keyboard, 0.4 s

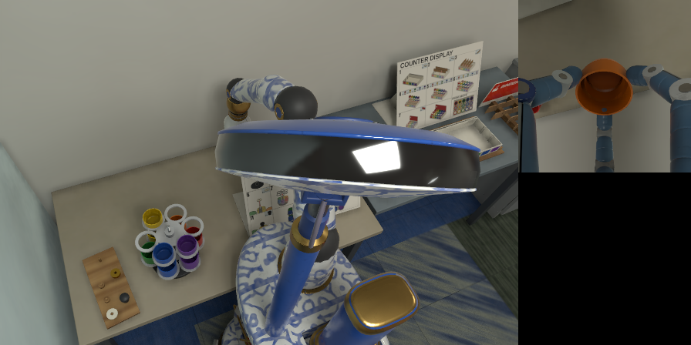R 5 1128 906, 0 100 0, -90 0 43, 50, tips 0 -33 147, 28 16 147, -30 17 147. Base. Camera 1298, 6 82 57, 100 -7 0

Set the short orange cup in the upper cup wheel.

> a59 r41 s73 q11 x15
